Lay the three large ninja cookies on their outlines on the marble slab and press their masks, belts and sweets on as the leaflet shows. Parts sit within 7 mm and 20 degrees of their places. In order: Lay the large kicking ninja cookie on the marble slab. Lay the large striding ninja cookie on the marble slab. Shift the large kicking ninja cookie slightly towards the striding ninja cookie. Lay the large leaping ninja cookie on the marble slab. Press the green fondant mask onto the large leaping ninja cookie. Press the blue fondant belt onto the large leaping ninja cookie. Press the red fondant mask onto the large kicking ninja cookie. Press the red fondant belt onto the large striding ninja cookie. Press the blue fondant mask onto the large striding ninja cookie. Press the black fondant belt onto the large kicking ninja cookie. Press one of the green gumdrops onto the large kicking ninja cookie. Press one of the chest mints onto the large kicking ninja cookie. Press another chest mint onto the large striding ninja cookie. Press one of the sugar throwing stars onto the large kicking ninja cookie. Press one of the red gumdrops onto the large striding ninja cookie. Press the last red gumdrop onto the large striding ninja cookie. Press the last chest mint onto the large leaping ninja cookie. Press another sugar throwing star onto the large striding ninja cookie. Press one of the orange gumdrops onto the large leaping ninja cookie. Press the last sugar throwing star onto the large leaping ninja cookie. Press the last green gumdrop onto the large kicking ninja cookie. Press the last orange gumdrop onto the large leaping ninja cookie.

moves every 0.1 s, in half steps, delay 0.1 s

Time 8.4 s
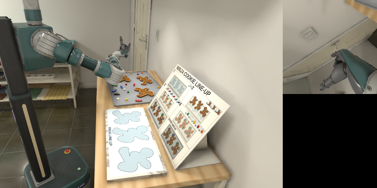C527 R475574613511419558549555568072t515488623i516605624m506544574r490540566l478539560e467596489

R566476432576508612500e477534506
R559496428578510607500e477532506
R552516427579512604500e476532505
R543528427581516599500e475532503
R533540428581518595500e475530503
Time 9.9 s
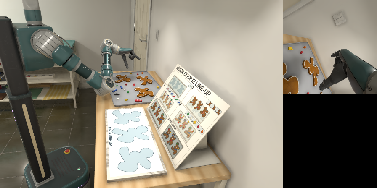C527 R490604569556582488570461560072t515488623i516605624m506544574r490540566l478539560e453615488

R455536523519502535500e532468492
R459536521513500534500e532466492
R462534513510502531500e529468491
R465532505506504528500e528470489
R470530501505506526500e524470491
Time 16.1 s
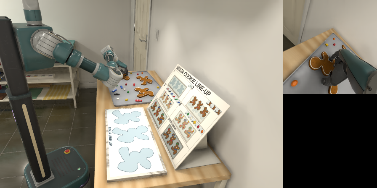C527 R469634580501600500591499541048t515503624i515589625m506544574r490540566l478539559e464601489

Rt500506500
Rt500506500i500493501
Ri500493500
R496506500500500500500t500505500
Rt500505500
Ri500499500
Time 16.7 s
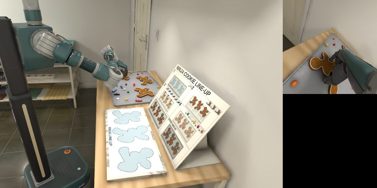C527 R469634580501600501591499540039t515509624i515582625m506544574r490540566l478539559e464601489

Rt500503500i500496500m500500499r500500499
Rt501508500i501491500m500500497r500500497l501500498
R497506499499500498500t501510500i501488500
Ri501489500m500500497r500500497l501501497
Rt501511499i501489499m500500497r500500497
Rm500500497r500500497l501500498
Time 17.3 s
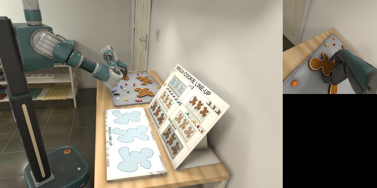C527 R469634580501600501591498541037t515510624i515580625m506544571r490540563l479540557e464601489

Rt500512499m500500497r500500497l500500498
R497504499
R497494499m500500497r500500497l500500498
R500480496
R508462488m500500497r500501497l500501498
R518452476500502500500
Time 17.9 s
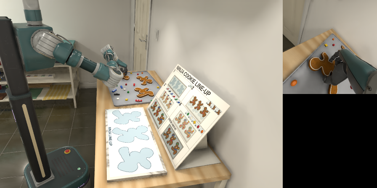C527 R469631579501600500591499540036t515511624i515580625m506544566r490540559l479540553e465600489

R532452459500504500500t501512499m500501498l500501498
R546458441500504500500
R554466426500508500500m500501498r500502499l500501499e525476431
R557472418500510500500e523474421
R556474412500514500500
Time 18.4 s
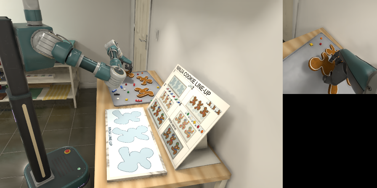C527 R480621565501600501593499536036t515511624i515580625m506545563r490542556l478541551e470596478

R555478409498516501500
R550482404497520499500
R545484402499522498500
R540486400500526500500
R535488400500528500500e494470417
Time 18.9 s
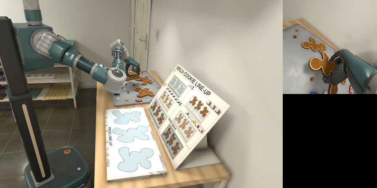C527 R494616540502600501598498520036t515511624i515580625m506545562r490542556l478542551e472590457

R529490396498532501500
R524490394497536499500
R518492392499540498500
R514492392500542500500
R507494391498544501500
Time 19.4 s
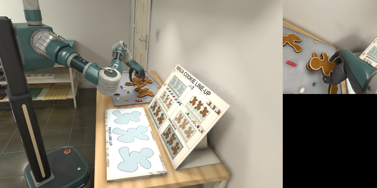C527 R501614513502600501599498489036t515511624i515580625m506545562r490542556l478542551e469583436

R501496392498548501500
R493498391497550499500
R489498391499552498500
R483502391498556501500
R479504393498558501500
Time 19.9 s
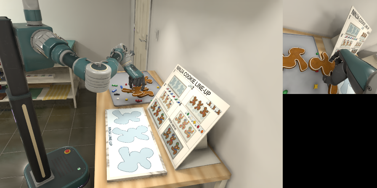C527 R500614484502600500585498447036t515511624i515580625m506545562r490542556l478542551e462571418

R476508396498556501500
R473512400498556501500
R472520411498552501500
R473526429500544500500
R479534450500530500500
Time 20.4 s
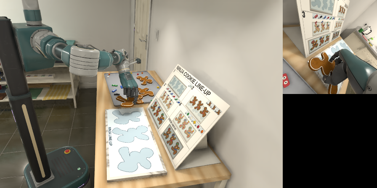C527 R494618459501600499550499413036t515511624i515580625m506545562r490542556l478542551e454551407

R485538467498520501500
R491536485498510501500
R496528495
R498514501
hold
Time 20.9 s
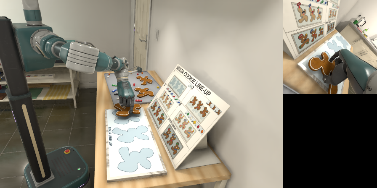C527 R492627453500600499538499408036t515511624i515580625m506545562r490542556l478542551e452548406

hold
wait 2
R496508502t502510500r499501500
R496516502i501491499
R497520503t501509500
R499518503i501492499
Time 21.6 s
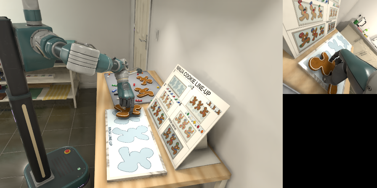C527 R492628453501600499539498408037t516511624i515580625m506545562r490543556l478542551e453550407

R498514501m500500501
R497508499
Rt499509500
Rl501500501
hold
